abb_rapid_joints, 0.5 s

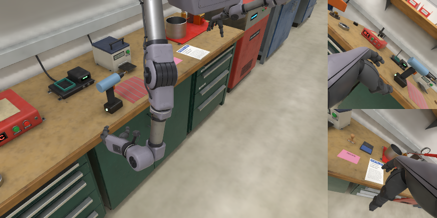R joints -47 58 117 10 -30 50, 310 -444 227, 0 0 -100, 100 0 0, 96, tips 15 -12 123, 26 105 124, 5 106 125, -16 106 122, -40 102 103. L joints -41 15 37 12 80 93, 14 425 116, 81 -52 -26, -54 -84 0, 70, tips 15 -4 125, 24 -89 126, 5 -89 125, -15 -90 122, -37 -90 109. Torso joints 738. Base. Camera -698 693 864, 61 -44 -65, -59 -81 0
T_ROB_R: MoveAbsJ [-47.2,58.2,117.0,9.8,-30.2,49.6], vmax, fine, tool0;
T_ROB_R: g_MoveTo 96.0;
T_ROB_R: Set_thumb [15.0,-12.0,123.1];
T_ROB_R: Set_index [25.9,105.4,124.4];
T_ROB_R: Set_middle [5.0,106.3,125.3];
T_ROB_R: Set_ring [-16.1,106.2,121.7];
T_ROB_R: Set_little [-39.7,102.0,103.2];
T_ROB_L: MoveAbsJ [-40.8,14.8,36.8,12.4,80.3,93.0], vmax, fine, tool0;
T_ROB_L: g_MoveTo 70.2;
T_ROB_L: Set_thumb [15.1,-4.3,124.7];
T_ROB_L: Set_index [24.4,-89.4,125.6];
T_ROB_L: Set_middle [5.0,-89.5,125.0];
T_ROB_L: Set_ring [-14.6,-89.8,121.7];
T_ROB_L: Set_little [-37.0,-89.6,108.9];
Set_torso [738.0];
Set_base [0.0,0.0,0.0];

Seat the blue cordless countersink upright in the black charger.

T_ROB_R: MoveAbsJ [-47.2,58.3,117.0,9.8,-30.4,49.7], vmax, fine, tool0;
T_ROB_L: MoveAbsJ [-40.8,14.7,36.8,12.4,80.2,93.0], vmax, fine, tool0;
T_ROB_L: g_MoveTo 70.1;
T_ROB_L: Set_thumb [15.2,-4.0,124.7];
T_ROB_L: Set_index [24.5,-89.6,125.6];
T_ROB_L: Set_middle [5.0,-88.9,125.3];
T_ROB_L: Set_ring [-14.9,-89.7,121.7];
T_ROB_L: Set_little [-37.4,-89.5,109.0];
Set_base [29.1,14.8,-11.2];
